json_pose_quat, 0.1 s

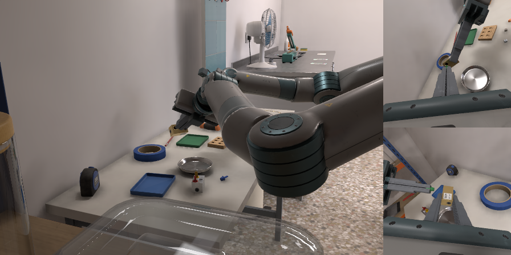R 797 174 132, 15 87 -46, 74 -41 -54, 30. L 762 233 160, 75 -40 -53, -64 -64 -42, 1. Camera 164 1031 442, 55 -79 -28, -82 -57 -2
{"right": {"position": [0.797, 0.174, 0.132], "rotation": [0.443, -0.796, -0.314, -0.269], "gripper": 0.030}, "left": {"position": [0.762, 0.233, 0.160], "rotation": [0.005, -0.764, 0.425, -0.485], "gripper": 0.001}}

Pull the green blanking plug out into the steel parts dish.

{"right": {"position": [0.796, 0.174, 0.134], "rotation": [0.444, -0.794, -0.314, -0.270], "gripper": 0.020}, "left": {"position": [0.761, 0.233, 0.158], "rotation": [0.000, -0.766, 0.423, -0.484], "gripper": 0.000}}
